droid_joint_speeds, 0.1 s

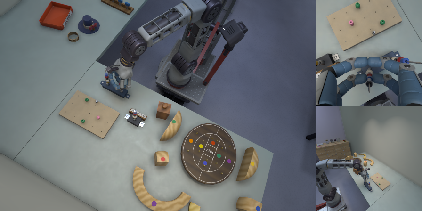R joints 26 -4 103 0 58 90, 726 -215 911, 35 -17 -92, -45 -89 0, 0, tips 18 -8 130, 18 5 130, -18 12 131, -18 -12 131. Torso joints 54. Base. Camera 1119 85 1781, -41 -8 -91, -45 89 12

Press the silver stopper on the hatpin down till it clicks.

[0.00, 0.00, -0.02, 0.00, 0.02, 0.00, 1.00, 0.000, -0.010, 0.003, 0.000, 0.012, 0.003, 0.000, 0.014, 0.004, 0.000, -0.014, 0.005, 0.000, 0.000, 0.000, 0.00]
